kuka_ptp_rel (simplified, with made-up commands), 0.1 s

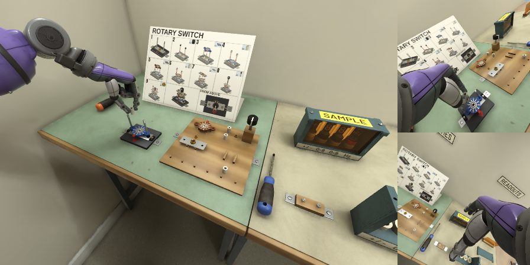R joints 158 28 -64 99 -86 115 -108, 415 -64 424, 0 0 -100, 100 0 0, 96, tips 15 -12 123, 21 106 124, 4 106 125, -13 107 122. L joints 93 89 -56 100 107 -61 -10, 476 394 115, -6 -17 -98, -93 36 -1, 0, tips 15 -35 124, 17 -57 125, 7 -44 63, -10 -42 56. Torso joints 366. Base. Head 25 42. Camera 181 35 394, 67 31 -67, 42 -91 0

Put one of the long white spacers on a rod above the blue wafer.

L: PTP_REL {A1 -0.34, A2 -0.39, A3 0.01, A4 -1.85, A5 0.76, A6 -0.68, A7 -2.65}
L: GRIP(0.0)
